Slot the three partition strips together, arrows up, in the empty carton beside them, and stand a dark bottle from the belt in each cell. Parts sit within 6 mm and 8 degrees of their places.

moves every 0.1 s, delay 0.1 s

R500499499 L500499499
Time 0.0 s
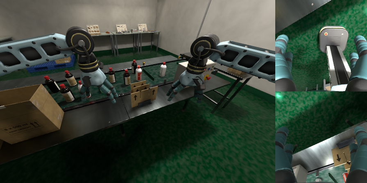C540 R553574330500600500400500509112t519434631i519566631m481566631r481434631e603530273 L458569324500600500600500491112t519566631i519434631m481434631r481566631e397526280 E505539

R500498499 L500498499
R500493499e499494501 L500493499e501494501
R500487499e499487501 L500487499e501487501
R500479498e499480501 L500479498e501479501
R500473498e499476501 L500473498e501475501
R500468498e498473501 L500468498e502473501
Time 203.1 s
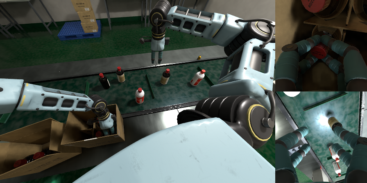C557 R527586368512598516513483598044t519470631i519530631m481530631r481470631e587538320 L464641277515594470485533593001t519509630i519492630m481489630r481507630e416530264 E470556

Lt500512501i500485501m500487502r500516501
Lt500504500i500489500m500490501r500507500
Li500497500m500495500r500502500
Li500501500m500501500r500499500
Li500503500
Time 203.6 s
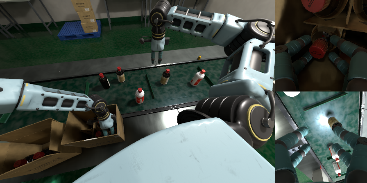C557 R527586368512598516513483598044t519470631i519530631m481530631r481470631e587538320 L464640277515594470485533593032t518523631i519475631m481475631r481523631e416530264 E470556

hold
Lm500502500
L500499500
L499499500
L499499501
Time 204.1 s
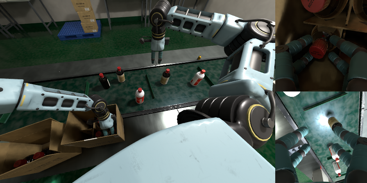C557 R527586368512598516513483598044t519470631i519530631m481530631r481470631e587538320 L464640277515594470485533593029t518522631i519477631m481478631r481522631e416530264 E470556

L499495501
L499489501
L499481501
L499475502
L499476503
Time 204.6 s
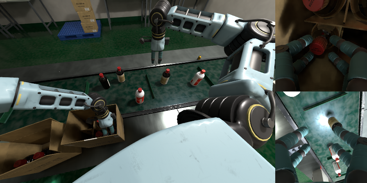C557 R527586368512598516513483598044t519470631i519530631m481530631r481470631e587538320 L464637278515594470485532593029t518522631i519478631m481478631r481522631e415528263 E470556

L499481503
L500489502
hold
hold
L499499498
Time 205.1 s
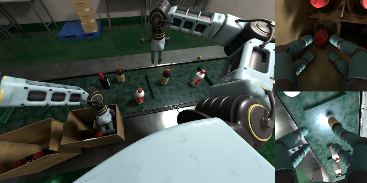C557 R527586368512598516513483598044t519470631i519530631m481530631r481470631e587538320 L464630279515594470485532593029t518522631i519478631m481478631r481522631e414524261 E470556

hold
L499499498t500506500i500494500m500494500r500506500
L498495499t500508500i500492500m500492500r500508500
L497488499i500493500
L494476500t500503500
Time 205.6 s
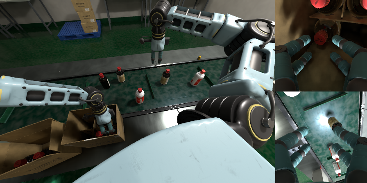C557 R527586368512598516513483598044t519470631i519530631m481530631r481470631e587538320 L463628279515594470485533593042t518529631i519471631m481472632r481528631e413523260 E470556

L490464500
L485451500
R500499498 L481443498
R502500500 L473443497500500500500
R505501502501500499500 L464448494501500501500e481478459
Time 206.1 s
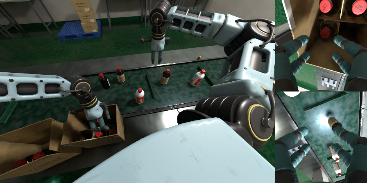C557 R528586368512598516513483598044t519470631i519530631m481530631r481470631e587538320 L457608280515594471485532594044t518530631i519470631m481470631r481530631e407513248 E470556

R512504508503500498500 L453458491e473489455
R520508514505500497500 L443467487502501501500e462506452
R530512521506500495500 L434477485502501502500e452525448
R538515526507500494500 L427484482503500503500e452538445
R543520530508500493500 L423488481503500503500e459543444
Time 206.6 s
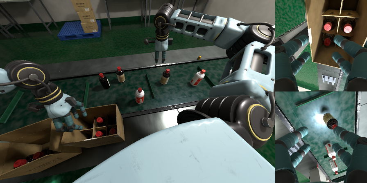C557 R538590376517596522512476596044t519470631i519530631m481530631r481470631e590540318 L432594275514596475485527595044t518530631i519470631m481470631r481530631e390516225 E470556

R544524532509500493500 L422489481503500503500e470537445
R541531530508500494500 L422489481503500504500
R536538528506500495500 L422489481503500504500
R530547524504500497500 L424489481503500504500
R524553522503500498500 L426490481503500503500
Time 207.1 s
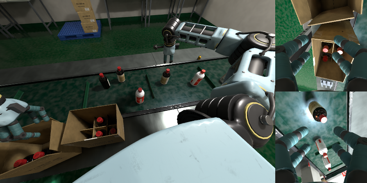C557 R554604389525592530510467594044t519470631i519530631m481530631r481470631e593545317 L399589268511598481484521596044t518530631i519470631m481470631r481530631e381530203 E470556

R519557519 L434491483503500503500
R516557517e487508511 L445493485502501503500e500507484
R513551515 L460495489501501503500
R511543512 L473496492
R508531509 L486498495500500502500
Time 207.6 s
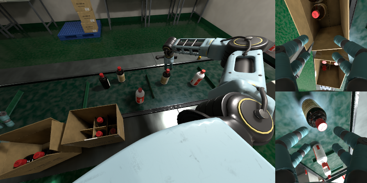C557 R561625397526592531509466594044t519470631i519530631m481530631r481470631e589548320 L378586263509598485484517597044t518530631i519470631m481470631r481530631e381534195 E470556

R506521505
R503511502
hold
L500499499
hold
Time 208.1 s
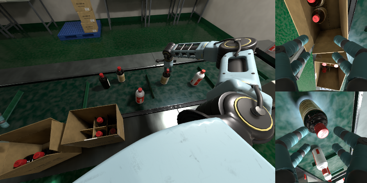C557 R563633399525591532509465593044t519470631i519530631m481530631r481470631e586550322 L375585263507599484483517597044t518530631i519470631m481470631r481530631e381534195 E470556

hold
R502503500t500505500i500495500m500495500r500505500 L500500499
R503507502
R506512504t500505500i500495500m500495500
R507516506t500505500i500495500m500495500r500505500
R508519506t500505500i500495500m500495500r500505500
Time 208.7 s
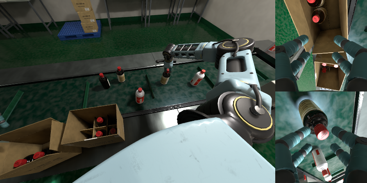C557 R564636400525592531509465593034t519475631i519525631m481525631r481474631e585552324 L375586263507599484483517597044t518530631i519470631m481470631r481530631e381534195 E470556

R508519506t500505500i500495500m500495500
R507515504t500505500i500495500m500495500r500505500
R504510502t500505500i500495500m500495500r500505500
R502504501t500505500i500495500m500495500
R501501499501500500500t500505500i500495500m500495500r500505500
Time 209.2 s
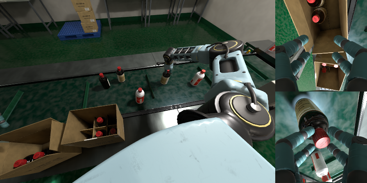C557 R566643403525592531509465593019t519483631i519518631m481518631r481481631e582554325 L375586263507599484483517597044t518530631i519470631m481470631r481530631e381534195 E470556

Rt500505500i500495500m500495500r500504500
Rt500505500i500495500m500495500r500504500
Rt499500500i500495500m500498500r500505500
Rt500499500i500495500m500501500
Ri500495500r500504500
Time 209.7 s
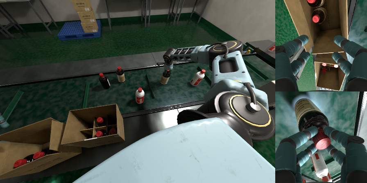C557 R566643403525591532509465593009t519486631i519511631m481514632r481487631e582554325 L375586263507599484483517597044t518530631i519470631m481470631r481530631e381534195 E470556

Ri500495500r500505500
Rt500501499i500499499m500498499r500501499
Rt500506498i500492496m500490497r500507497
Rt500511495i500485492m500483493r500514493
Rt500513495i500481490m500480491r500518491
Rt500507498i500488495m500488495r500512495
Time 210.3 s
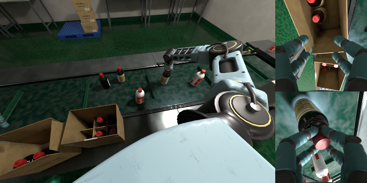C557 R566643403525591532509465593000t519490629i519507630m481510630r481491630e582554325 L375586263507599484483517597044t518530631i519470631m481470631r481530631e381534195 E470556

Rt499506498i500488494m500488495r500513494
Rt499508497i500485493m500486494r500515493
Rt499509496i500483491m500484492r500517492
hold
R501499499t499509496
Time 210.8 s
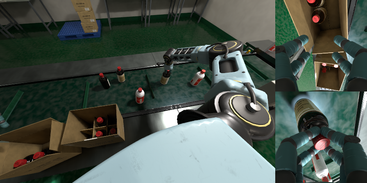C557 R566643403525591532509465593000t519491629i519506630m481509630r481492630e582554325 L375586262507599484483517597044t518530631i519470631m481470631r481530631e381534195 E470556

hold
hold
R501496499
R501493499
R501485500
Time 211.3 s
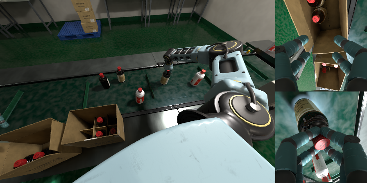C557 R567643403525592532510465593000t519492629i519505630m481509630r481492630e582554324 L375586262507599484483517597044t518530631i519470631m481470631r481530631e381534195 E470556

R500474499
R499460498
R499445497
R499432498
R498424498500499500500
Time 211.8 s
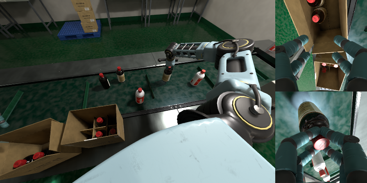C557 R567629402525591532509465593000t519492629i519504629m481507629r481492630e588549321 L375585262507598484483517597044t518530631i519470631m481470631r481530631e380534194 E470556

R497421497
R494420493
R489421487
R483424481
R476427474
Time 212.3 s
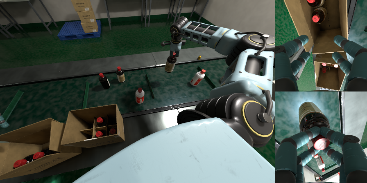C557 R564596400524591533509464593000t519492629i519504629m481507629r481492630e593544317 L375585262507598484483517597044t518530631i519470631m481470631r481530631e380534194 E470556

R470431469499499500500
R465439463
R462447459499498500500
R458460454499498500500
R454471451499497500500e492485503
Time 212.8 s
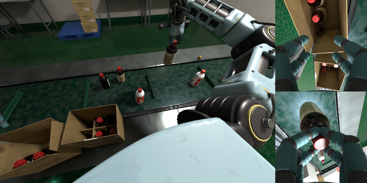C557 R551570386523592533507465593000t519492629i519504629m481507629r481493630e592538317 L375586262507598484483517597044t518530631i519470631m481470631r481530631e380534195 E470556

R450484447499496500500e489485505
R448492444499496500500
R447496441499495501500
R446498441499495501500
R446498441498495501500
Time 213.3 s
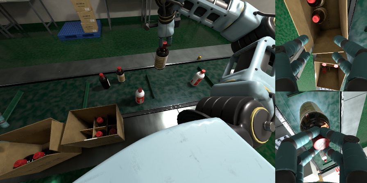C557 R529564364521591535501464593000t519492629i519504629m481507629r481493630e587533319 L375586263507598484483517597044t518530631i519470631m481470631r481530631e381534195 E470556

R446499441498495501500e468478512
R446499440498495501500e463471509
R447498440499495501500e458467506
R447498440499495501500e452469505
R447498441498495501500e447473504
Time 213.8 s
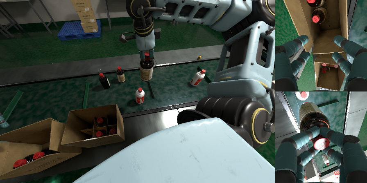C557 R508564341518592535495465594000t519492629i519504629m481507629r481493630e575524323 L375586262507598484483517597044t518530631i519470631m481470631r481530631e381534195 E470556

R447499441498495502500e442476502
R447499441498495502500e439478498
R448499441498495501500e437481493
R448499441498495501500e435484487
R448499441499495501500e435487482
